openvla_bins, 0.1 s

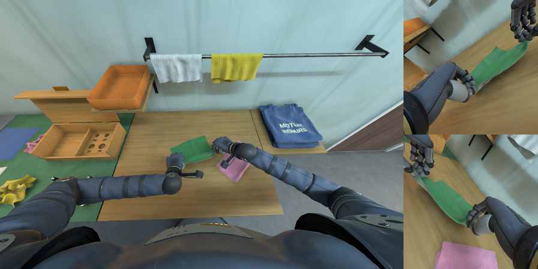R 79 90 729, -16 46 87, -59 -75 29, 0, tips 15 45 122, 21 59 126, 5 56 124, -12 53 122, -28 55 109. L -104 151 690, 1 40 92, 15 91 -39, 0, tips 16 -43 122, 21 -57 125, 4 -57 124, -13 -54 122, -28 -56 109. Base. Head -3 55. Camera 1554, 0 -58 -81

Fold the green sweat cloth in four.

128 128 128 128 128 128 0 128 128 128 128 128 128 128 128 128 128 128 128 128 128 128 128 129 128 128 128 128 0 128 128 128 128 128 128 128 128 128 128 128 128 128 128 128 128 128 128 128 128
